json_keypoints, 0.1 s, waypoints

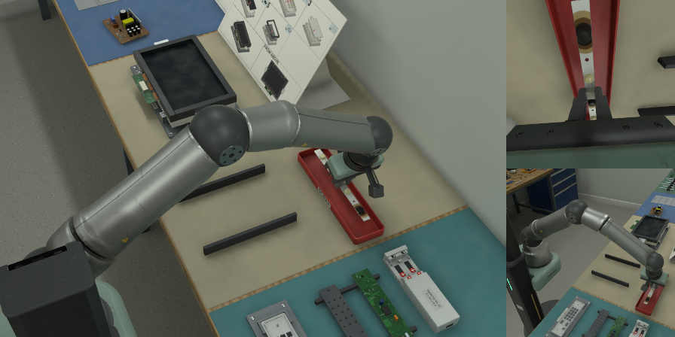R 139 -646 57, 34 -1 -94, 2 100 0, 12. Base. Camera -701 -29 1220, 61 -29 -74, -43 -90 0
{"arm": {"points": [97.8, -644.9, 169.5, 138.9, -661.9, 56.9, 139.4, -629.4, 56.8]}, "base": [0.0, 0.0, 0.000]}

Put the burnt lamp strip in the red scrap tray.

{"arm": {"points": [99.0, -642.0, 141.6, 139.7, -653.9, 28.9, 140.3, -633.9, 28.8]}, "base": [0.2, 0.0, 0.000]}
